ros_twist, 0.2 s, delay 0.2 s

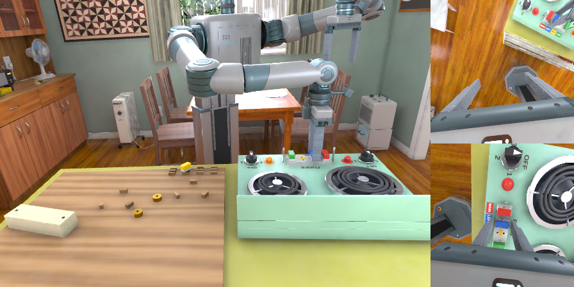R 655 -41 92, 0 0 -100, 84 -54 0, 49. L 459 263 330, 0 0 -100, 0 -100 0, 128. Base. Camera 1249 -691 507, -82 41 -40, 47 88 -5

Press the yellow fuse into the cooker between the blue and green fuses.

right_twist: {linear: {x: -0.001, y: -0.002, z: 0.025}, angular: {x: 0.00, y: 0.00, z: 0.00}}
right_gripper: {position: 0.049}
left_twist: {linear: {x: 0.000, y: 0.000, z: 0.000}, angular: {x: 0.00, y: 0.00, z: 0.00}}
left_gripper: {position: 0.128}
cmd_vel: {linear: {x: 0.000, y: 0.000}, angular: {z: 0.00}}
